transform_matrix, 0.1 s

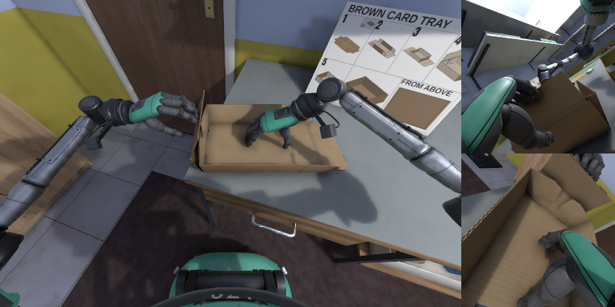R 490 -114 795, 1 3 -100, 8 100 3, 96, tips 16 -11 122, 21 106 124, 4 106 126, -13 107 121, -28 104 102. L 481 120 885, 1 -79 -62, 1 62 -79, 63, tips 15 -8 124, 21 -86 126, 4 -86 125, -12 -86 122, -27 -88 109. Base. Head 0 44. Camera 166 0 1217, 56 0 -83, 0 -100 0
right matrix: -0.997 0.077 0.010 0.490 0.078 0.996 0.033 -0.114 -0.007 0.033 -0.999 0.795; gripper: 0.096; thumb: 0.016 -0.011 0.122; index: 0.021 0.106 0.124; middle: 0.004 0.106 0.126; ring: -0.013 0.107 0.121; little: -0.028 0.104 0.102
left matrix: -1.000 0.009 0.007 0.481 0.000 0.616 -0.788 0.120 -0.012 -0.788 -0.616 0.885; gripper: 0.063; thumb: 0.015 -0.008 0.124; index: 0.021 -0.086 0.126; middle: 0.004 -0.086 0.125; ring: -0.012 -0.086 0.122; little: -0.027 -0.088 0.109
base: 0.000 0.000 0.000
head: 0.001 0.767

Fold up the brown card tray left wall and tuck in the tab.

right matrix: -0.997 0.079 0.004 0.489 0.079 0.996 0.040 -0.113 0.000 0.041 -0.999 0.788; gripper: 0.087; thumb: 0.017 -0.007 0.123; index: 0.022 0.106 0.124; middle: 0.004 0.106 0.125; ring: -0.013 0.106 0.121; little: -0.028 0.104 0.103
left matrix: -1.000 0.008 0.006 0.482 0.000 0.617 -0.787 0.120 -0.010 -0.787 -0.617 0.883; gripper: 0.064; thumb: 0.015 -0.007 0.124; index: 0.021 -0.086 0.125; little: -0.027 -0.089 0.109
base: 0.000 0.000 -0.001
